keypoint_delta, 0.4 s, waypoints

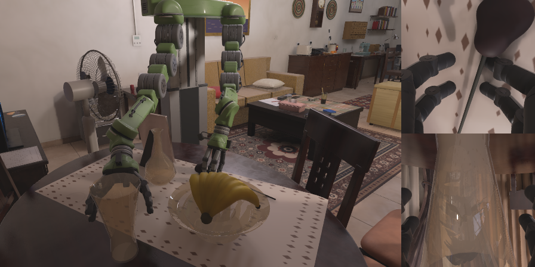R -198 398 542, 17 46 -87, 98 -2 18, 122, tips 19 -69 147, 18 69 147, -18 69 147, -18 -68 147. L 36 500 906, -25 89 -39, 35 46 82, 28, tips 18 22 147, 18 -22 147, -18 -22 147, -18 22 147. Camera 526, 0 35 94, 100 1 0

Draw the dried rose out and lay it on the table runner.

R496449525502523514493524512t500499500i500500500m500500500r500500500 L512434519t500499500i500500500m500500500r500500500
